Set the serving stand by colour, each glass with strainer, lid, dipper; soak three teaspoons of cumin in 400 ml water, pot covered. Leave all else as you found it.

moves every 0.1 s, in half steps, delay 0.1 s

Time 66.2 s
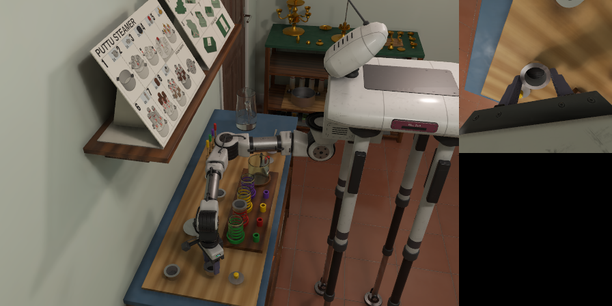C537 R476813502500600501447499585058e491745590

R535414570e509452576
R543426582e515452582
R545434587e521456592
R547442592e527468594
R550448596e533472595
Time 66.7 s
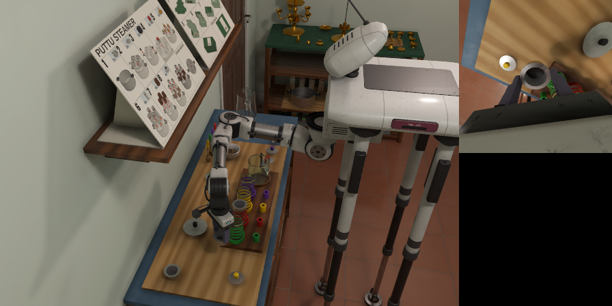C537 R485796519499600500447499585058e494736607

R551458594e538480595
R548470590e542486594
R538486573e536494572
R522508544e523502547
R511520520
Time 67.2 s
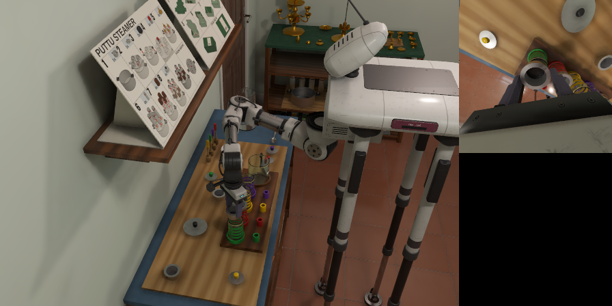C537 R496788540500600500447500585058e503731629

R504518506
R500508500498500499500
hold
hold
R500502500
